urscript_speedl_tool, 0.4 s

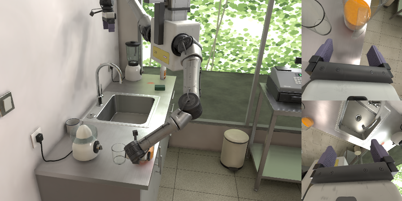R -266 304 1695, 0 100 0, -45 0 89, 94. L -52 823 1061, 8 70 71, 99 1 -12, 94. Base. Camera 1849, 1 43 90, 100 -1 0

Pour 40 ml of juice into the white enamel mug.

speedl(in_tool([0.000, 0.000, 0.000, 0.00, 0.00, 0.00]), a=5) # right
rq_move(0) # right
speedl(in_tool([0.018, 0.018, 0.003, -0.02, 0.18, -0.03]), a=5) # left
rq_move(0) # left
set_base([0.000, 0.000, 0.000])
